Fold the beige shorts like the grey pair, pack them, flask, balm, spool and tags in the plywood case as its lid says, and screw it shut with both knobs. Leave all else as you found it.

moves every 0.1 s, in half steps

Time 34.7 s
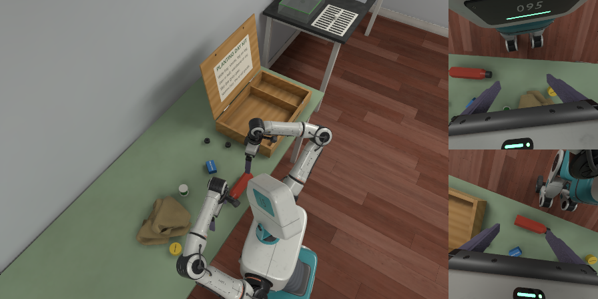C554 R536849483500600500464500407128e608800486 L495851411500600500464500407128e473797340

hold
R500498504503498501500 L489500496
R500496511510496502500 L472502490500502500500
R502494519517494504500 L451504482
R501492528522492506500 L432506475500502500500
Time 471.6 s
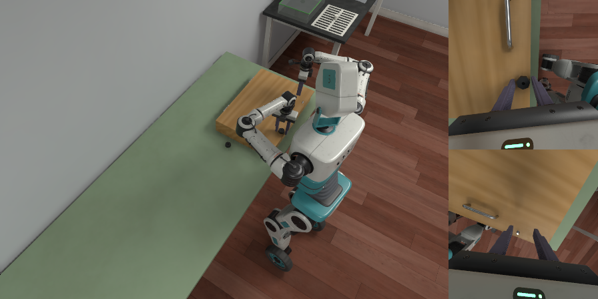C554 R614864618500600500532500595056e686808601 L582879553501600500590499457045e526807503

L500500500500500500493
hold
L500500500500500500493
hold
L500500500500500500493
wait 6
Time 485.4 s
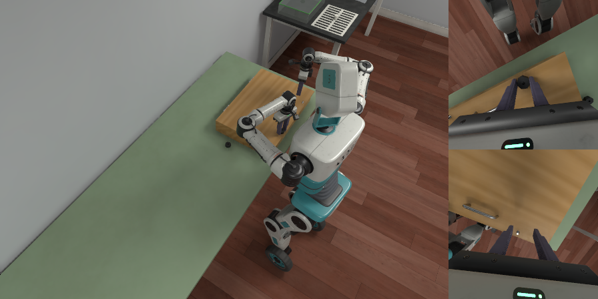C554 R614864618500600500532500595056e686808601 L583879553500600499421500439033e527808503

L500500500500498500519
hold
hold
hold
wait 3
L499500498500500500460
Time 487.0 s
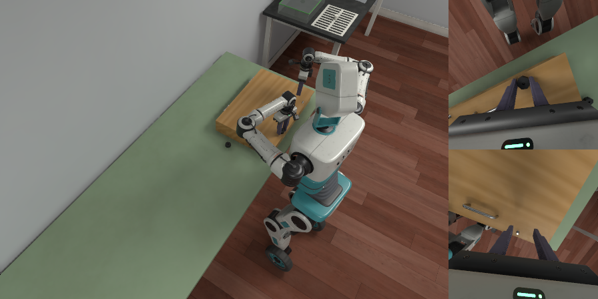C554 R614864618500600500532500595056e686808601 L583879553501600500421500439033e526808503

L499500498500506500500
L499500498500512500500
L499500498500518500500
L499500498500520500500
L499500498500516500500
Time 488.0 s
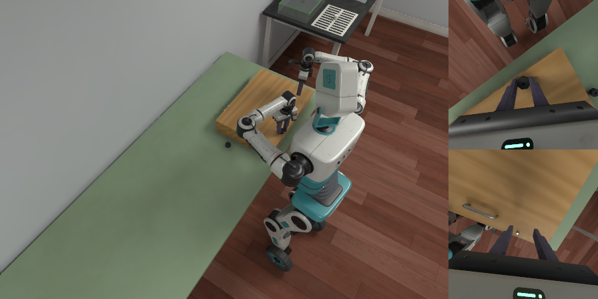C554 R614864618500600500532500595056e686808601 L583879553501600499413500451033e526809503

L497500499501508502500
L497500499500510500500
L497500499500510500500
L497500499500510500500
hold
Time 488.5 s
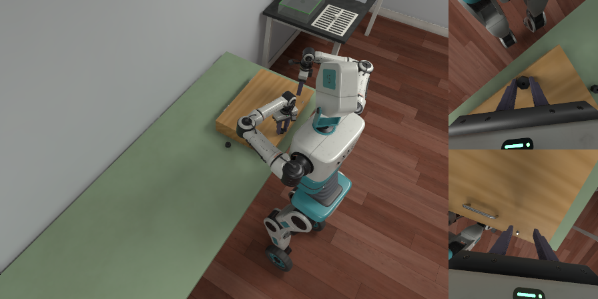C554 R614864618500600500532500595056e686808601 L583879553501600499410500456033e526809503

L497500499500510500500
L497500499500514500500
L497500499500518500500
L497500499500520500500
L497500499500520500500
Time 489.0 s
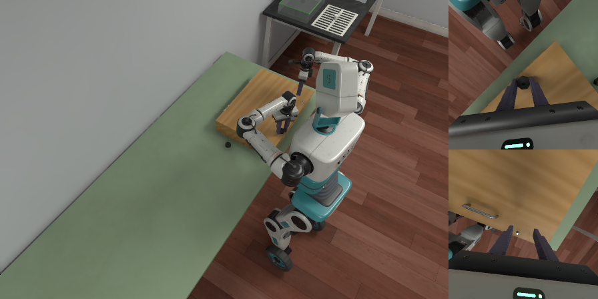C554 R614864618500600500532500595056e686808601 L583879553501600499406500466034e526809503

L498500501500520500500
L499500498501520502500
L499500498501520502500
L499500498498518501500
L500500500498512501500
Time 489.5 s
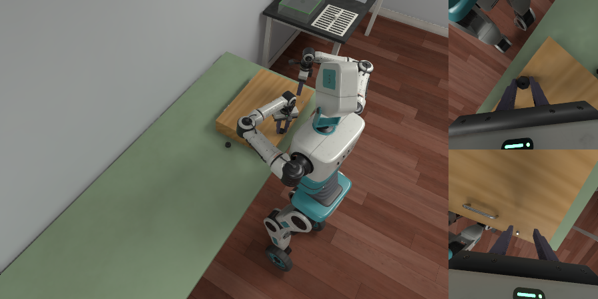C554 R614864618500600500532500595056e686808601 L583879553500600499402500479034e526809503

L500500500500506500500
hold
hold
L500500500500510500500
L500500500500518500500
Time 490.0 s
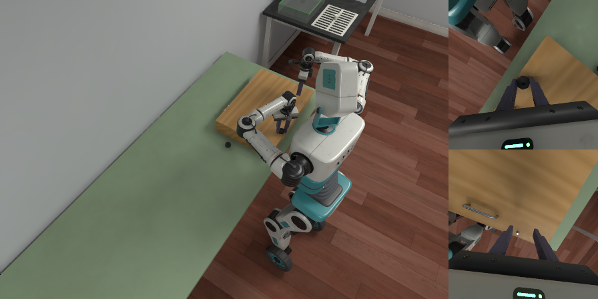C554 R614864618500600500532500595056e686808601 L582879553500600499401500485034e527809503

L500500500500522500500
L500500500500522500500
L500500500500520500500
L500500500500520500500
L502500499500520500500
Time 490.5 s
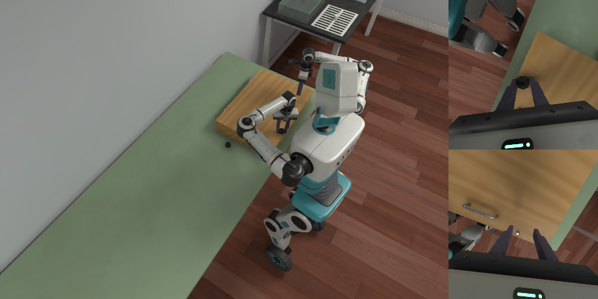C554 R614864618500600500532500595056e686808601 L582879553500600499400500503034e527809503

L502500499500520500500
L500500500500520500500
L501500502502520499500
L503500501502520499500
L502500499500520500500
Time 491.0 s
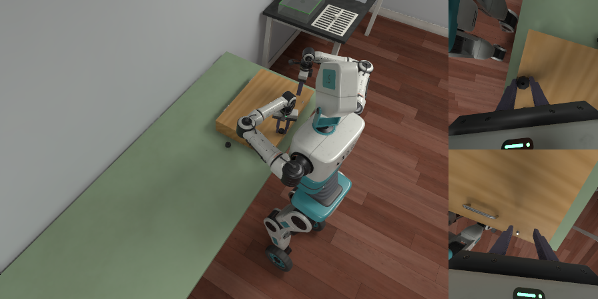C554 R614864618500600500532500595056e686808601 L582879553500600500402500519034e526809503

L502500499500522500500
L502500499500522500500
L501500502500522500500
L501500502500520500500
L500500500500512500500
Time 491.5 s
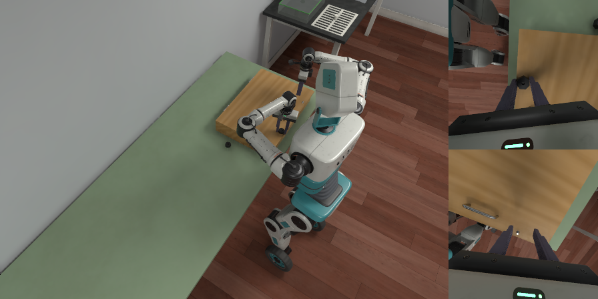C554 R614864618500600500532500595056e686808601 L582879553499600499407500536034e527809503

hold
hold
L500500500500502500518
hold
hold
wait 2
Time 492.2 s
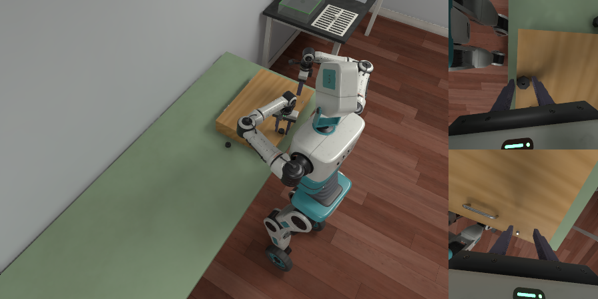C554 R614864618500600500532500595056e686808601 L582879553499600499407500537052e527809503

hold
hold
hold
L500492500
L500486500
L499478498500498500500
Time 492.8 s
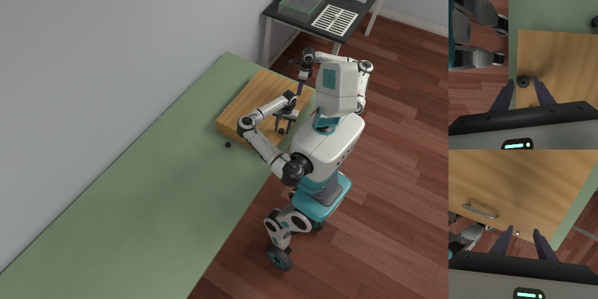C554 R614864618500600500532500595056e686808601 L582877553499600500407500537052e527808503

L499474498
L500470500499498498500
L500470500
L497472497500498500500
L498474496500496500500
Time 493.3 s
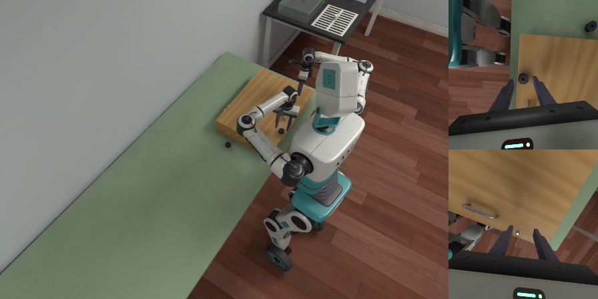C554 R614864618500600500532500595056e686808601 L582869552500600500406500535052e526804503

L496476495500490500500
L491478493500484500500
R497500499500498500500 L480478485500478500500
R494500496500494500500 L470480476500476500500
R483500490500492500500 L456480469500474500500
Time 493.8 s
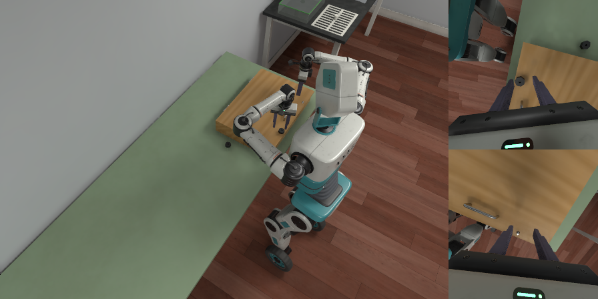C554 R613864617500600500529500596056e685808601 L577863548500600500401500517052e522801499

R471500484500492500500 L446480460500474500500
R463500479500490500500 L436482453500474500500
R454500474500490500500 L430482449500474500500
R445502467500490500500 L424482445498474501500
R437502464500490500500 L422484444497474499500
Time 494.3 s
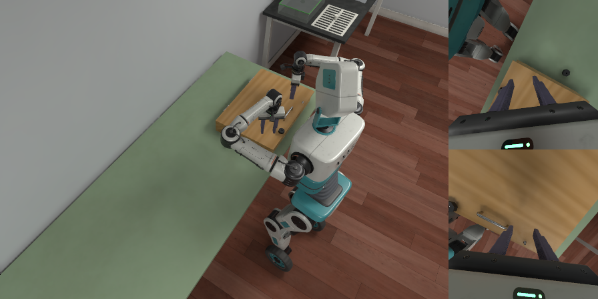C554 R600864610500600500520500598056e676807604 L558858534500600501400500491052e508799482

R431500462500492500500 L419486443498474501500
R428500459500492500500 L418488440498474501500
R425502456501490502500 L419490443500474500500
R422502455501490502500e425490502 L420492445498474501500e476500413
R422502455498490501500 L426494449498474501500e484496418
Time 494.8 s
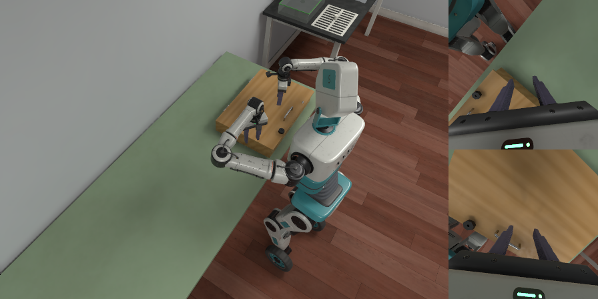C554 R579864598500600500511500599056e655806607 L535855518500600500406501466052e498799456

R423500457498490501500 L430496454498474501500
R427502457501490502500 L434500457498474501500
R431502460501490502500 L437500460500472500500
R433504461501492502500 L440500461500472500500
R436504462501492502500 L440500461498472501500
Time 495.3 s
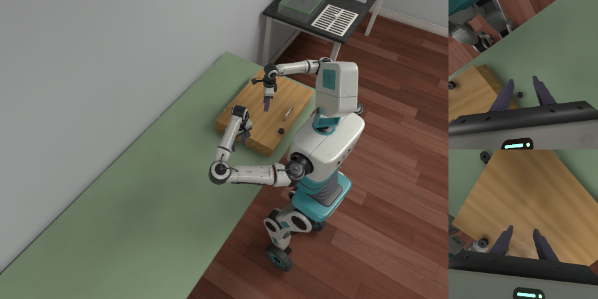C554 R559865586500600500502500600056e634806604 L517855507501600501418501443052e496801437

R437506464500490500500 L440500461498472501500
R437506464500490500500 L438500461498472501500
R436508462501492502500 L439500463501472502500
R436510462501492502500 L440500462501472502500
R438512461500490500500 L440500462500472500500e509500461
